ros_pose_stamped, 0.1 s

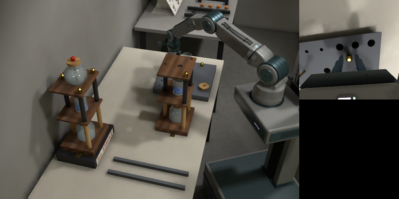R 353 -587 21, 0 -1 -100, -54 -84 1, 36. Base. Camera 944 1205 1325, -18 -75 -64, -97 25 -2
pose: {position: {x: 0.3533, y: -0.5865, z: 0.0208}, orientation: {x: 0.959, y: -0.283, z: -0.001, w: 0.004}}
gripper: {position: 0.0360}
base: {forward: 0.0000, left: 0.0000, turn_left: 0.000}

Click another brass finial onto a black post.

pose: {position: {x: 0.3533, y: -0.5867, z: 0.0166}, orientation: {x: 0.959, y: -0.283, z: 0.000, w: 0.004}}
base: {forward: -0.0001, left: 0.0000, turn_left: 0.000}
